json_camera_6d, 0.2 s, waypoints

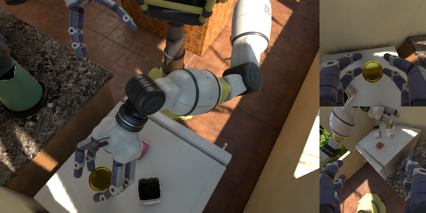R -213 -269 933, 44 88 21, -90 41 15, 202, tips 29 -117 235, 29 116 235, -29 116 235, -29 -116 235. L -204 234 746, -49 79 37, -72 -61 35, 73, tips 29 49 235, 29 -49 235, -29 -52 235, -29 52 235. Camera 933, 0 -50 -87
{"right": {"position": [-0.213, -0.269, 0.933], "rotation": [-0.042, 0.254, -0.966, -0.899, 0.412, 0.147], "gripper": 0.202, "thumb": [0.029, -0.117, 0.235], "index": [0.029, 0.116, 0.235], "middle": [-0.029, 0.116, 0.235], "ring": [-0.029, -0.116, 0.235]}, "left": {"position": [-0.204, 0.234, 0.746], "rotation": [-0.496, 0.093, -0.863, -0.716, -0.607, 0.346], "gripper": 0.073, "thumb": [0.029, 0.049, 0.235], "index": [0.029, -0.049, 0.235], "middle": [-0.029, -0.052, 0.235], "ring": [-0.029, 0.052, 0.235]}}

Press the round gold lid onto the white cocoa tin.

{"right": {"position": [-0.213, -0.269, 0.933], "rotation": [-0.042, 0.254, -0.966, -0.899, 0.412, 0.147], "gripper": 0.202, "thumb": [0.029, -0.117, 0.235], "index": [0.029, 0.116, 0.235], "middle": [-0.029, 0.116, 0.235], "ring": [-0.029, -0.116, 0.235]}, "left": {"position": [-0.204, 0.238, 0.753], "rotation": [-0.496, 0.093, -0.863, -0.715, -0.608, 0.345], "gripper": 0.074, "thumb": [0.029, 0.050, 0.234], "index": [0.029, -0.050, 0.235], "middle": [-0.029, -0.030, 0.231], "ring": [-0.029, 0.030, 0.231]}}
